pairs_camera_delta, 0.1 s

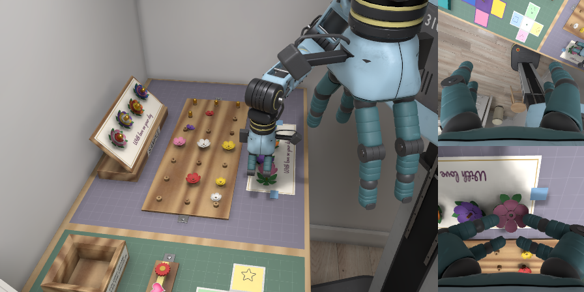R 104 64 1027, 2 79 62, -16 61 -77, 29, tips 19 -22 109, 19 23 110, -19 15 106, -19 -16 107. L 144 3 434, 2 78 62, -20 -60 77, 112, tips 19 66 131, 19 -66 131, -19 -66 131, -19 66 131. Base. Camera 715, -2 -78 -62

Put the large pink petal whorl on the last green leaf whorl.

R: position x=-1 y=+6 z=+5 rotation rx=+0.5 ry=-0.3 rz=-0.5 grip=-15 thumb thumb_x=+0 thumb_y=+4 thumb_z=-2 index index_x=+0 index_y=-6 index_z=-3 middle middle_x=+0 middle_y=+0 middle_z=+0 ring ring_x=+0 ring_y=+0 ring_z=+0 | L: position x=+0 y=+0 z=+0 rotation rx=-0.1 ry=+0.0 rz=+0.0 | base forward=+0 left=+0 turn_left=+0.0
